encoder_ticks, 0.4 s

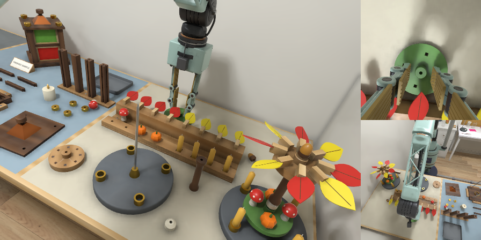R joints -1 53 70 0 57 1, 994 12 50, 0 0 -100, 0 -100 0, 43. Torso joints 18. Camera 303 -232 512, 77 26 -58, 42 -90 15
2040,2648,2843,2048,2702,2059,43,18

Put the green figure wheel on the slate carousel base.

2040,2653,2846,2048,2694,2059,12,18
